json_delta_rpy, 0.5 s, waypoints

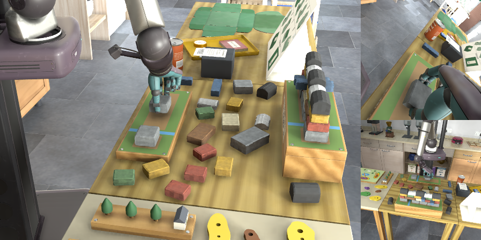R 368 -69 53, 0 0 -100, 26 96 0, 50, tips 15 13 124, 24 78 125, 7 78 125, -10 43 56, -22 41 51. Base. Camera 332 -1174 627, 7 87 -49, 100 -8 0

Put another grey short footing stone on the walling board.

{"arm": {"position": {"x": 0.0, "y": -0.9, "z": -14.5}, "grip": 0.36, "thumb": {"thumb_x": 1.9, "thumb_y": 25.0, "thumb_z": -5.0}, "index": {"index_x": -1.3, "index_y": -12.1, "index_z": -2.0}, "middle": {"middle_x": -0.4, "middle_y": -13.1, "middle_z": -3.5}, "ring": {"ring_x": -0.1, "ring_y": 0.3, "ring_z": -0.2}, "little": {"little_x": 0.4, "little_y": 0.0, "little_z": 0.0}}}
